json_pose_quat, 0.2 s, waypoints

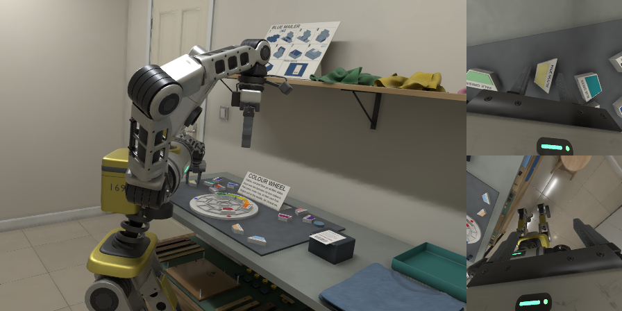R 283 -190 450, 0 0 -100, 0 -100 0, 110. L 36 826 31, -9 27 -96, 95 32 0, 51. Base. Camera 268 -1121 598, -1 98 -20, 100 3 9
{"right": {"position": [0.283, -0.190, 0.450], "rotation": [0.001, -1.000, 0.000, 0.000], "gripper": 0.110}, "left": {"position": [0.036, 0.826, 0.031], "rotation": [0.117, -0.577, -0.804, -0.081], "gripper": 0.051}, "base": [0.000, 0.000, 0.000]}

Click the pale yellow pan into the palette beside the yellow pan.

{"left": {"rotation": [0.116, -0.577, -0.804, -0.079]}}
